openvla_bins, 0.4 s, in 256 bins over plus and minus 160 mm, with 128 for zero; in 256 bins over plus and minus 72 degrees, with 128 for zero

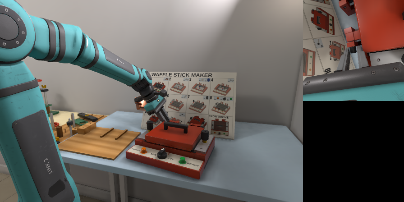R 69 93 874, 53 83 20, -44 47 -77, 20. Camera 368, -2 -97 -24

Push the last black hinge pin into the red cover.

127 123 127 128 128 128 46
